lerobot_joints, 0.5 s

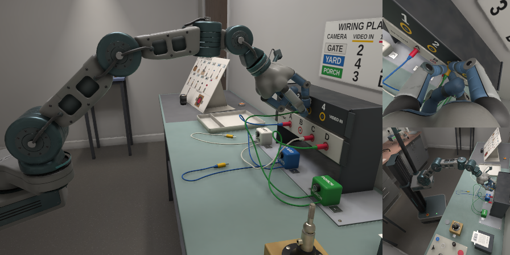R joints 67 -45 42 51 11 43 91, 722 -452 187, 58 -39 -72, -56 -83 0, 8, tips 0 -9 157, 20 0 157, 0 17 162, 24 0 98. Torso joints 532. Base. Camera 63 -824 393, 57 75 -34, 79 -61 -3
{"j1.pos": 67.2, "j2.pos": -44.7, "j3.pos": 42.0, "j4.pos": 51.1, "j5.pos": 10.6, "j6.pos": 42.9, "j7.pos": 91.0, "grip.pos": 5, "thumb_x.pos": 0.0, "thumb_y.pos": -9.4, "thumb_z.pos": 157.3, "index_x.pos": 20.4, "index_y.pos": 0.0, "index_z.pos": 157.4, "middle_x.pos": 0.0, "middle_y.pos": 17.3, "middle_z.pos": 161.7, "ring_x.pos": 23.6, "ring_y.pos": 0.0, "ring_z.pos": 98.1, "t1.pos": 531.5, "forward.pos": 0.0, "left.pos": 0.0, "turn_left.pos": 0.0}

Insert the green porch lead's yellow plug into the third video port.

{"j1.pos": 67.1, "j2.pos": -44.6, "j3.pos": 42.2, "j4.pos": 50.9, "j5.pos": 10.5, "j6.pos": 42.7, "j7.pos": 91.0, "grip.pos": 11, "thumb_x.pos": 0.0, "thumb_y.pos": -15.9, "thumb_z.pos": 155.9, "index_x.pos": 20.0, "index_y.pos": 0.0, "index_z.pos": 157.0, "middle_x.pos": 0.0, "middle_y.pos": 22.5, "middle_z.pos": 161.7, "ring_x.pos": 23.5, "ring_y.pos": 0.0, "ring_z.pos": 98.3, "t1.pos": 531.5, "forward.pos": 0.0, "left.pos": 0.0, "turn_left.pos": 0.0}
